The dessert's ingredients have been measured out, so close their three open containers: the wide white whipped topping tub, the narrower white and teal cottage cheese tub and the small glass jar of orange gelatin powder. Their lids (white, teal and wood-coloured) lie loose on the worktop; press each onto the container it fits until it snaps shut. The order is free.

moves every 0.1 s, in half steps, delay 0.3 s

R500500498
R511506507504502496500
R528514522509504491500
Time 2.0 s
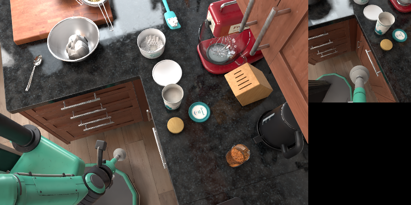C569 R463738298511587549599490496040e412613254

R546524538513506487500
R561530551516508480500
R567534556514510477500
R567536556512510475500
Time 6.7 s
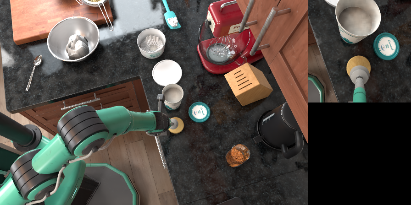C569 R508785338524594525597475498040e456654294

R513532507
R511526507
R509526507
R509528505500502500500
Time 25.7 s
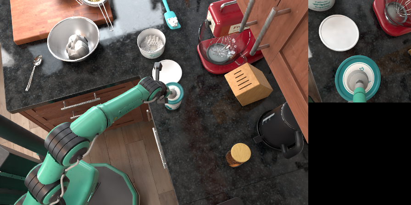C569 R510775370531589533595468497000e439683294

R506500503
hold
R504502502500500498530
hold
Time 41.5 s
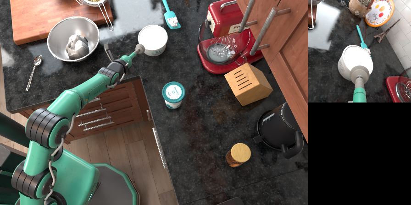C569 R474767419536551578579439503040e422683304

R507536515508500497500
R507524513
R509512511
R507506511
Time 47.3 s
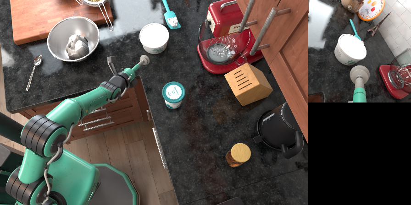C569 R479765401541551575580439498040e422677295

R475488400489506507500
R484492435
hold
R502502496
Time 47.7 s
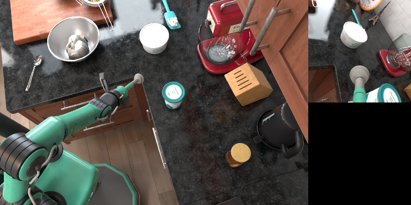C569 R473762378542558570582443499040e415667280

hold
R502500498
R518500496492504505500
R538502499485506509500
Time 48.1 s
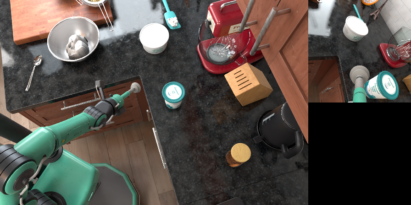C569 R471761370541561567583444500040e412664274

R558502501479510514500
R572506497476512518500
R576506495476512518500
R578506491476512518500
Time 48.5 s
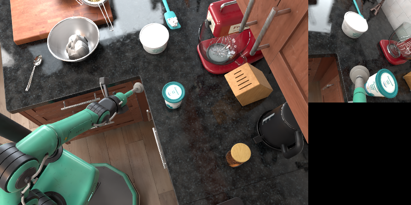C569 R475762370541566563585447501040e414665276

R579510489474512520500
R578518491474512520500
R570526494478512518500
R560530497483510516500
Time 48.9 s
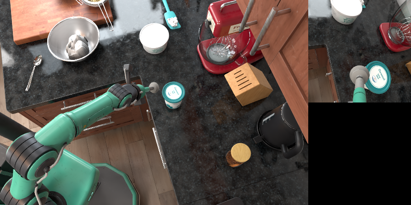C569 R492763370535582545591460502040e424670283

R540530498491506509500
R520528502496502502500
R511524507500500500500
R507524507
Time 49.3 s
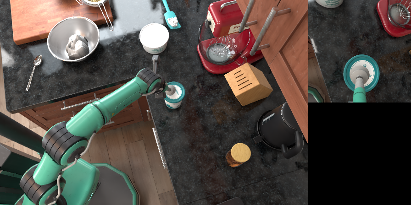C569 R508769370525593527597474500040e438683294

R507528505
R504530504
R502530500
R500530496
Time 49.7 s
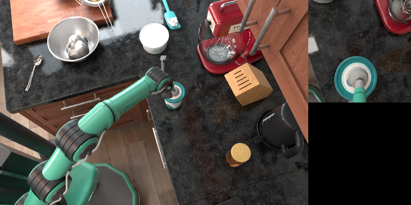C569 R511774371524594525597475500040e442689297

R495536494
R495544492
hold
R495544490
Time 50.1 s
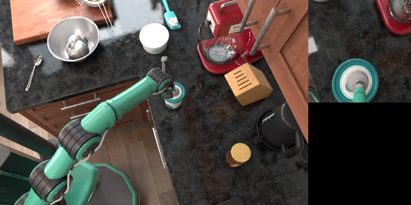C569 R512777372524594526597475499040e443691298

hold
hold
R495534492
R497520494
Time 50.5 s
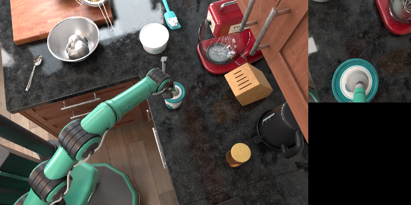C569 R512777372525593526597475499040e443692298

R495500492504500498500
R493474489509500491500
R488450477513500487500
R482436461516502482500
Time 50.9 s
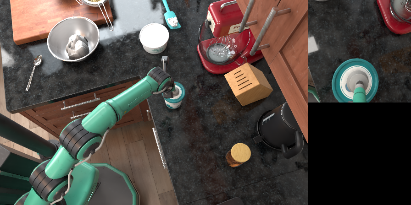C569 R512777372524594525597476500040e443692299

R480434438520506478500
R479438420522508478500
R478442412522508478500
R478444412520510478500
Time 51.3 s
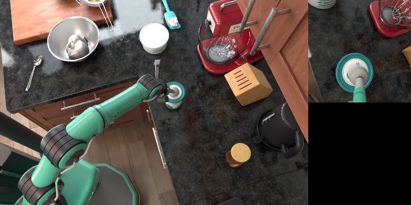C569 R510767367534588534594466495040e436680290

R476444414520510478500
R475448420518508478500
R483468449509506487500
R496490480
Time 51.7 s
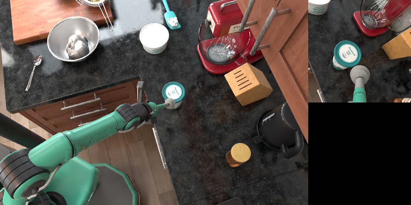C569 R505754347551573545586452482040e421665272

R506500495
R504500498500500500500
hold
hold
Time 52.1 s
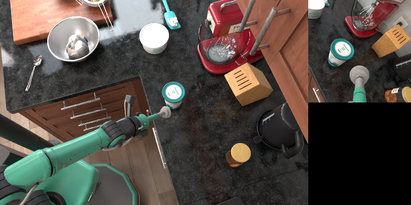C569 R502748339558566548581447476040e410661262

hold
hold
hold
hold
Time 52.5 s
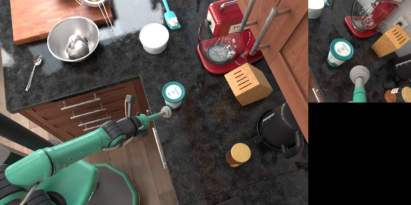C569 R502748339558566548581447475040e410661262

hold
hold
hold
hold
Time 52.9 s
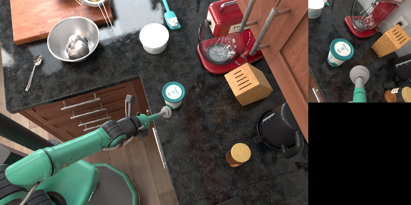C569 R502748339558566548581447475040e410661262

hold
hold
hold
hold
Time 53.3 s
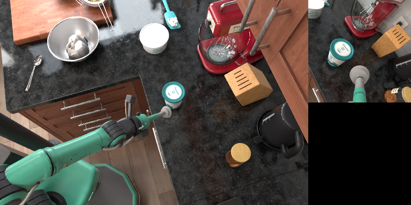C569 R502748339558566548581447475040e410661262

done
